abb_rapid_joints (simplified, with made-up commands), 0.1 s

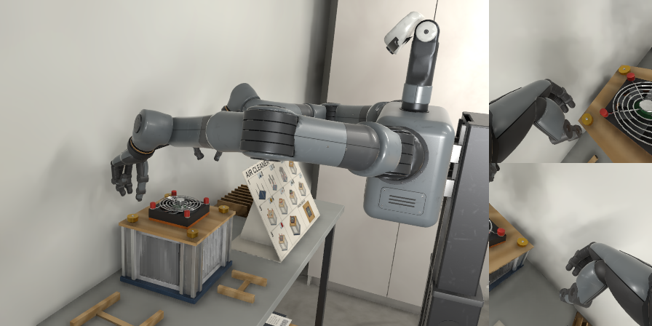R joints 61 56 -53 109 52 -77 57, 640 -120 282, 0 0 -100, 99 11 0, 38, tips 16 20 123, 26 74 124, 6 73 125, -13 40 67. L joints 88 71 -90 95 87 -42 25, 692 228 264, 0 0 -100, -93 37 0, 37, tips 17 -20 124, 26 -73 125, 6 -74 125, -13 -40 67. Torso joints 747. Base. Camera 62 1182 697, 32 -90 -29, -94 -35 6
T_ROB_R: MoveAbsJ [61.4,56.0,-53.4,108.9,51.5,-76.7,57.1], v10, fine, tool0;
T_ROB_R: g_MoveTo 37.6;
T_ROB_R: Set_thumb [16.5,19.5,123.4];
T_ROB_R: Set_index [26.0,73.8,124.5];
T_ROB_R: Set_middle [5.6,73.3,124.9];
T_ROB_R: Set_ring [-13.1,39.9,66.6];
T_ROB_L: MoveAbsJ [87.6,71.2,-90.3,94.8,86.6,-42.0,25.2], v10, fine, tool0;
T_ROB_L: g_MoveTo 37.0;
T_ROB_L: Set_thumb [16.7,-20.1,123.5];
T_ROB_L: Set_index [25.9,-73.3,124.6];
T_ROB_L: Set_middle [5.6,-73.9,124.6];
T_ROB_L: Set_ring [-13.1,-40.4,67.0];
Set_torso [747.1];
Set_base [0.0,0.0,0.0];

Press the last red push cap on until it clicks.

T_ROB_R: MoveAbsJ [61.4,56.0,-53.4,108.8,51.5,-76.7,57.1], v10, fine, tool0;
T_ROB_R: Set_thumb [16.6,19.6,123.4];
T_ROB_R: Set_index [25.6,74.0,124.4];
T_ROB_R: Set_middle [5.6,72.8,124.8];
T_ROB_R: Set_ring [-13.2,39.9,66.7];
T_ROB_L: MoveAbsJ [86.3,68.9,-91.9,94.6,80.3,-40.8,33.7], v150, fine, tool0;
T_ROB_L: g_MoveTo 36.9;
T_ROB_L: Set_thumb [16.8,-19.7,123.9];
T_ROB_L: Set_index [26.0,-73.1,125.0];
T_ROB_L: Set_middle [5.6,-74.0,124.6];
T_ROB_L: Set_ring [-13.1,-39.6,66.5];
